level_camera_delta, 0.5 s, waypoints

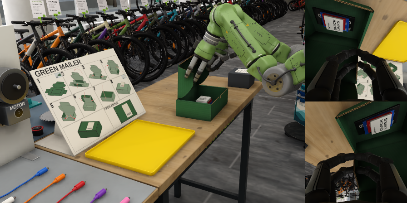R 228 347 1369, -31 90 31, -72 -1 -69, 0, tips 19 -8 130, 18 5 130, -18 6 130, -18 -10 131. L 141 333 1214, -42 90 15, -30 2 -95, 0, tips 19 6 146, 18 -7 146, -18 -5 145, -18 11 147. Base. Camera 1341, -1 34 94, 100 4 0

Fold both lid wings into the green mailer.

R509512493509496513500t500501500i500497499m500497498r500505498 L520513491507493513500t500498499i500503499m500502500r500493497 B500501500
